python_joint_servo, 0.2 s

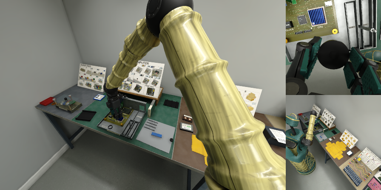R joints 134 -7 28 98 -24 -41 102, 714 79 165, -1 -1 -100, -85 -52 1, 54. Torso joints 720. Base. Head -10 35. Camera 137 -15 726, 81 -14 -57, -17 -98 0
arm.servo_j([2.339, -0.126, 0.488, 1.709, -0.420, -0.710, 1.787])
arm.gripper.move(0.054)
torso.move(0.720)
base.move(0.000, 0.000, 0.000)
head.move(-0.174, 0.612)

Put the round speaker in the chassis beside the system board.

arm.servo_j([2.255, -0.184, 0.509, 1.627, -0.453, -0.694, 1.777])
arm.gripper.move(0.049)
torso.move(0.721)
head.move(-0.172, 0.611)
